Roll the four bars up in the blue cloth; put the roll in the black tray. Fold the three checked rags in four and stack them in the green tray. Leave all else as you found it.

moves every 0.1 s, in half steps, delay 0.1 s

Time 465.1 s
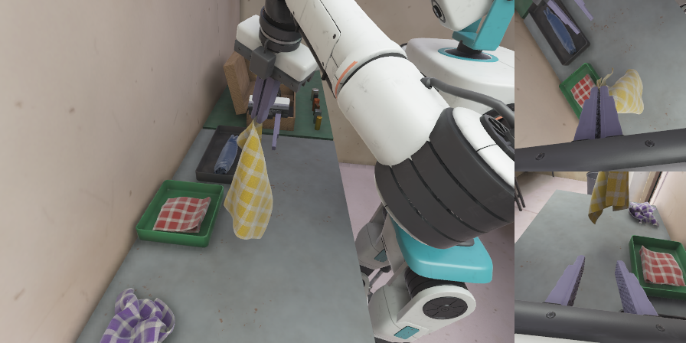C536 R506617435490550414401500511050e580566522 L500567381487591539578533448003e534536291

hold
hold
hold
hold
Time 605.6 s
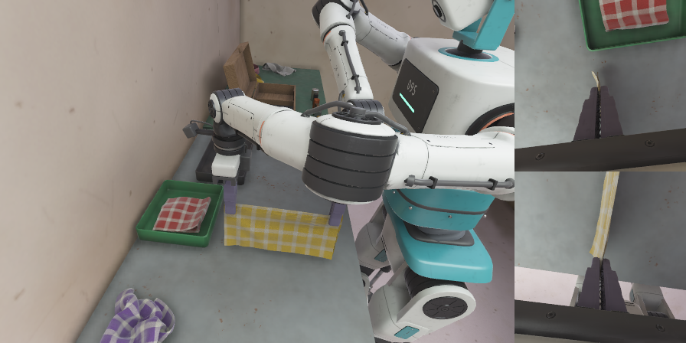C536 R547628370500600499511501599003e541525436 L486628377501600500511500599003e522546313

R505526543492500501500 L505526543
R505530545492500499500 L503528543500500502500
R504534541492500499500 L504534541498500502500
R504536539492500501500 L504536539496500502500
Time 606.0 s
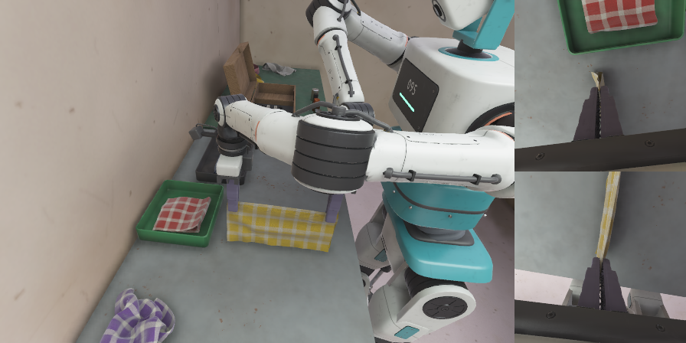C536 R548634379499600493511507599003e539526445 L487634386500600500511500599003e520549321

R506536537492500501500 L504536539496500502500
R506536537494500501500 L504538537496500502500
R504538539494500499500 L504538539496500502500
R506540541492500499500e497512528 L504540541496500502500
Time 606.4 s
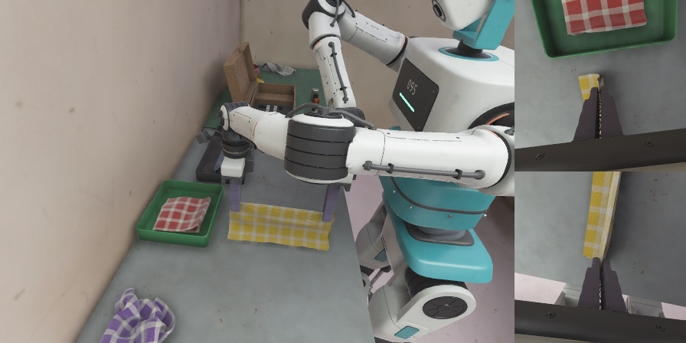C536 R549642387498599488511513599003e538527452 L488642394500600496511504599003e519554331

R505544545492500501500 L503544545496500502500
R507544547494500501500 L505544547496500502500
R507542545494500499500e492544553 L505542545
R506534535494500499500e495554562 L502534536498500502500
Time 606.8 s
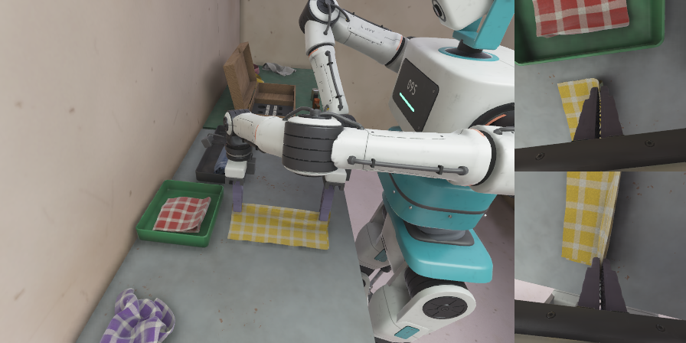C536 R550652396498598482511518598003e537531459 L489652403500600493511507599003e520560344

R503524527e498548554 L501524524
R503512512e499528530 L501512512
R502504502500500500500
R500500500
